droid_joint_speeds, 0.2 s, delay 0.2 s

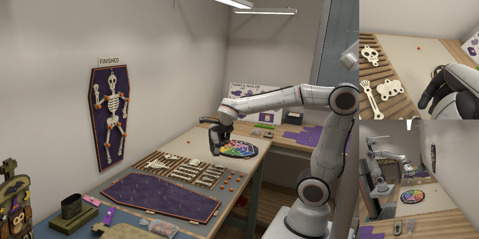R joints -9 -13 123 -58 66 61, 514 -39 90, 1 -1 -100, 62 -78 1, 7, tips 24 46 155, 25 88 157, 9 61 105, -14 57 94, -30 55 84. Torso joints 306. Base. Camera -73 1176 641, 52 -81 -28, -83 -56 5

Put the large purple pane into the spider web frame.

[-0.58, 0.33, -0.32, -0.10, 0.20, 0.21, 0.95, 0.000, 0.000, 0.000, 0.000, 0.000, 0.000, 0.000, 0.000, 0.000, 0.000, 0.000, 0.000, 0.000, 0.000, 0.000, 0.000, 0.000, 0.000, 0.00]
